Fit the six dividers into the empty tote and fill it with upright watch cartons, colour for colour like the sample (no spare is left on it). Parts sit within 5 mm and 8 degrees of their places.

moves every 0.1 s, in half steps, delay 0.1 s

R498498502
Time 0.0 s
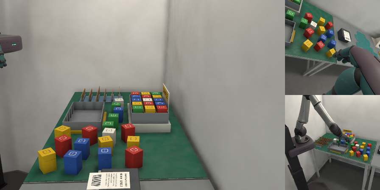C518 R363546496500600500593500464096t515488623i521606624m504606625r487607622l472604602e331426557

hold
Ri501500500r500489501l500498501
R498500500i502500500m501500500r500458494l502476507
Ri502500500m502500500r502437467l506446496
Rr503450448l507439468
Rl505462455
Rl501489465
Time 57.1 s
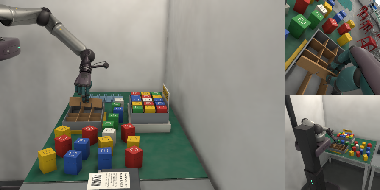C518 R436604565494600493504493400000t515539624i524552626m506553625r490542556l478542551e368507631

R498500498
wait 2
R498504498
R498508498502502500500
R498514498
R500514498
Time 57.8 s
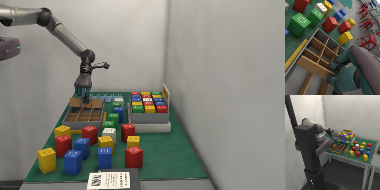C518 R436605565494600494503494400000t515539624i524552626m506553625r490542556l478542551e369508630

R502510498
R506506500
R502504500500500496500
R498504498500500492500
R496506498501500490500
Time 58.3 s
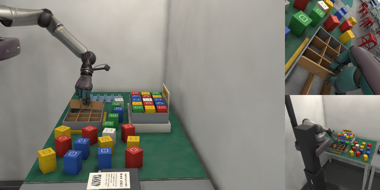C518 R436608565494600494502494400000t515539624i524552625m506553625r490542556l478542551e370509630

R496506498501500490500
R496508498500500492500
R496506498
hold
R498502498
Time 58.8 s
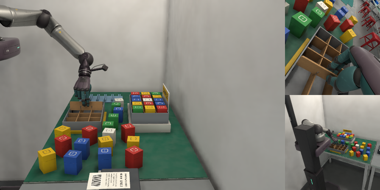C518 R436609565500600495502495400000t515539624i524552625m506553625r490542556l478542551e367510631

hold
hold
hold
R498506500t503517494i497490496m499493497r500501501
R498516500t504526488i496486493m499488494l500500501
R498530500t505529486i496484493m499487493r500501500
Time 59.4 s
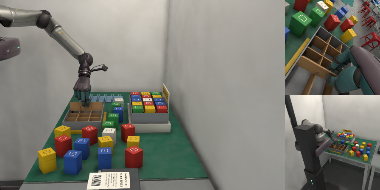C518 R436610565501600494502494400000t515539624i524552625m506553625r490542556l478542551e367511631

R496540498m499487493l501500500
R496544498i497484493l500500499
R498542498t504522491i498488495m499490495e502536494
R498528498t501508497i498496498m501496498l500500501
Rt499499500i497501500m501501500l500500501
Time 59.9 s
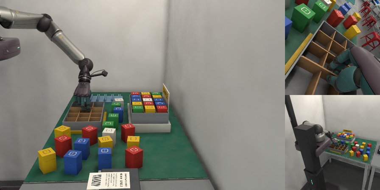C518 R436617565501600494502494400000t515540624i526551625m505553625r490543556l478542551e368516630

Rt500497500i499503500m501503500
Rt500496500i499505500m500505500
Rt500494500i500510500m500507500r500498503l501498503
Rt500496500i501506500m500505500r500499503l500499502
Rt500498500m500502500r500498506l501498505
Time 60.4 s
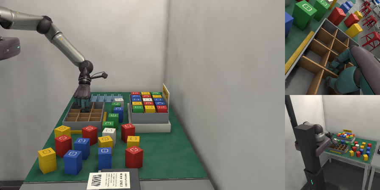C518 R436619565501600494502494400008t514535624i522558625m506558625r490543557l478541552e368518630

R498494498l500500503
R498474498r500500504l500500503
R498448500500498500500r500500502l500500502
R496428508500486500500r500500502
R493422520500472500500
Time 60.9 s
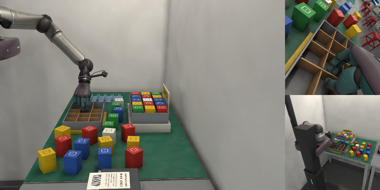C518 R436616565501600494502494400013t515533624i523561626m506560625r490541564l478540558e368516630

R488434539502460500500r500499501l501500501
R483452557502454502500r500499501
R478472571502452502500
R476486579500452502500l500499501e427472520
R476494581500452500500e429482516
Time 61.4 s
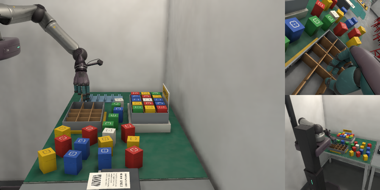C518 R434604574501600496528496404013t515533624i523561626m506560625r490540566l479540559e358503634

R478498583500452500500e429486514
R478498583502452500500
R478498583502452502500
R476498583502452502500
R476500581502452502500
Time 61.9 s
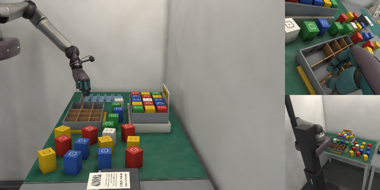C518 R429603591502600497559496419013t515533624i523561626m506560625r490540566l479539560e344498637

R476498583502452500500
R476498583502452500500
R476498583502452500500
R478500583502452502500
R478500583502452502500
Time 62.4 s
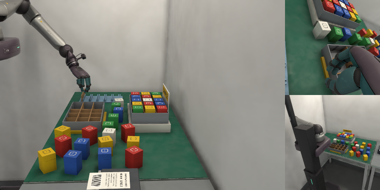C518 R425603609502600498583497444013t515533624i523561626m506560625r490540566l479539560e336492637

R478498583502452502500
R478498583502452500500
R478500583502452500500
R478508581502452502500
R478516577502452502500
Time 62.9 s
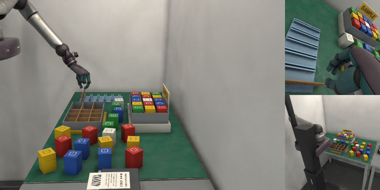C518 R420603626501600499597499475013t515533624i523561626m506560625r490540566l479539560e334486636

R483528563502456502500
R485536549502460500500
R490530530502472500500
hold
hold
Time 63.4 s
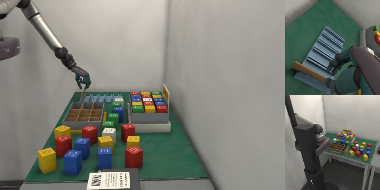C518 R417609639500600500600500505013t515533624i523561626m506560625r490540566l479539560e339485636

hold
hold
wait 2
R500498496
hold
hold
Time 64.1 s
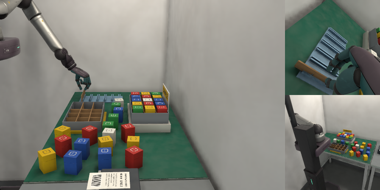C518 R417610640500600500600500507013t515533624i523561626m506560625r490540566l479539560e340485635

hold
R498516498
R498532498
R498546498
R500546498
R500532498
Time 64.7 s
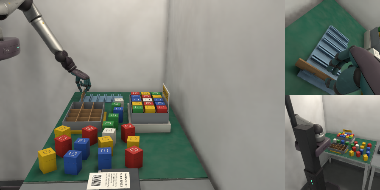C518 R417614640500600500600500507013t515533624i523561626m506560625r490540566l479539560e341489636

R498516498500502500500
hold
Rt500504500i501495500m500495500
hold
Ri500494500m500495500
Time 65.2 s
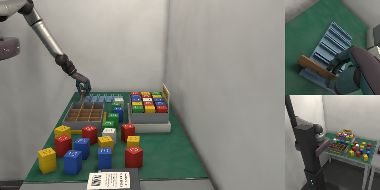C518 R417618640500600500600500507011t515534624i523560626m506559625r490540566l479539560e341493637

Rt500503500i500494500m500495500
Rt500503500i500494499m500495500
Rt500503500i500496499
Rt501503499i499498499m500499499l500500499
Rt501508497i499497499m500498498r500501498l500501498
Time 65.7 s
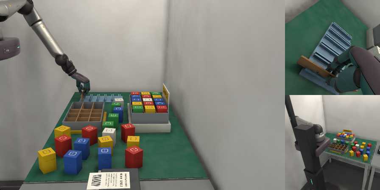C518 R417618640500600500600500506000t515537625i524552626m506552626r490540566l479539560e341493637

R500496498t501510496i498496498m500497497r500500497l501500497
R500472498t501509497r500500497l501501497
R500444496i499494498m499495498r500500497
R503418486500504500500r500500497l501500498
R505410472498512500500r500500497l500500498
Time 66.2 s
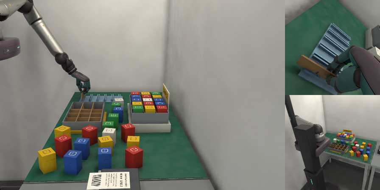C518 R417615640500600500600500507000t515539624i524552625m506553625r490540562l479540556e341490636

R510428456498524500500t501509497m500496498r500500497l500500498
R513454447498536500500
R517478439498546500500i498496498r500501497l500501498
R517492435496550500500
R517496435496550500500
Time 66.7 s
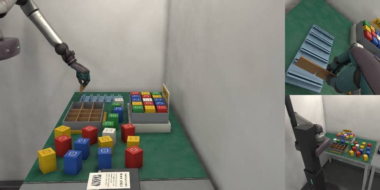C518 R419602631500600499599500489000t515538624i524551625m506552625r491540558l479540553e336482635

R517498435496550500500r499501499l500501498
R517498435496550500500
R517500433496550500500
R517498435496550500500r500502499
R519498435496550500500
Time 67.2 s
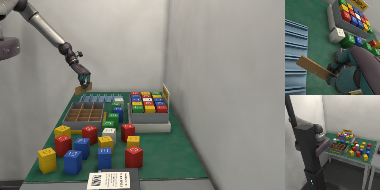C518 R423602618499600497589499454000t515538624i524552625m506552625r490542556l478542551e333490637

R519498433496552500500
R517500433496552500500
R517500433496550500500
R517498433496550500500
R517498433496550498500
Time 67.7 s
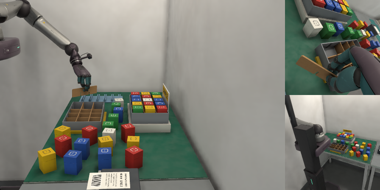C518 R427602605497600495567498425000t515538624i524552625m506552625r490543556l478542551e338498638

R517498433496550498500
R517500435496550500500
R519500435498550500500
R519500433498550500500
R517500433498550500500
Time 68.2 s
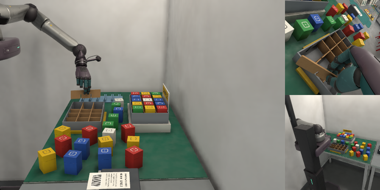C518 R431602591496600493536495407000t515538624i524552625m506552625r490543556l478542551e348503637

R515506437498542500500
R515510443498532500500
R510508460498520500500
R505504478
hold
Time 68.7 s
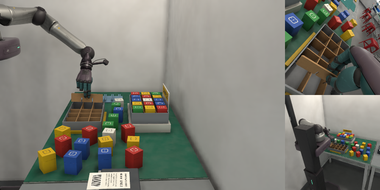C518 R435603579494600493509494401000t515538624i524552625m506552625r490543556l478542551e360507634

hold
hold
R498502496500502502500
R498506496500504502500
R496512496500504502500e504514498
R498514498e502520498
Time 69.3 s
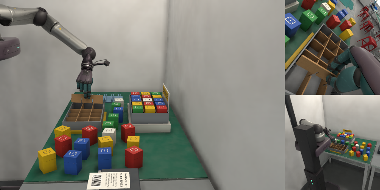C518 R435604578493600493506493400000t515538624i524552625m506552625r490543556l478542551e362508633

R498514500
R500514500
R500512498
R504506498
R502504498500500496500i499496499m499495497
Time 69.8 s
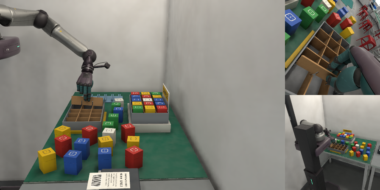C518 R435607578493599493505493400000t515538624i524552625m506552625r490543556l478542551e362511633

R500504498500500492500
R496506498501500490500
R494506498501500490500
R494506498500500492500
R494506498
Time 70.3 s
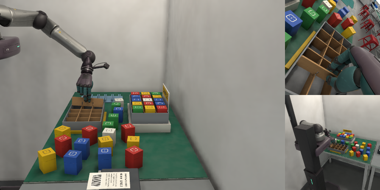C518 R435608579497600493505493400000t514538624i524552626m506552625r490543556l478542551e361512633

R494504498
hold
hold
hold
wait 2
R496498500
